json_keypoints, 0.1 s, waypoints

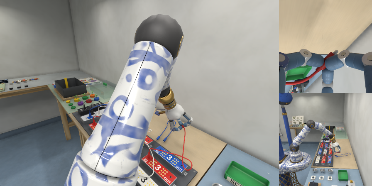R 591 143 126, 44 -28 -85, 88 -5 47, 7, tips 0 -12 132, 8 4 126, -9 10 132. Base. Camera 46 -135 538, 62 69 -37, 75 -66 1
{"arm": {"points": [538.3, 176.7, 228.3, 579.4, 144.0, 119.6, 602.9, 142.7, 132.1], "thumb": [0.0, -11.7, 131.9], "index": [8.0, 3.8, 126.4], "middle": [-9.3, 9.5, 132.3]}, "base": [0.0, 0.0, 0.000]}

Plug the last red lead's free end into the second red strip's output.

{"arm": {"points": [517.5, 226.1, 241.3, 560.1, 178.7, 139.1, 577.9, 184.7, 145.7], "thumb": [0.0, -8.9, 130.1], "index": [7.5, 3.1, 126.6], "middle": [-4.6, 5.3, 129.7]}, "base": [0.4, 0.6, 0.000]}
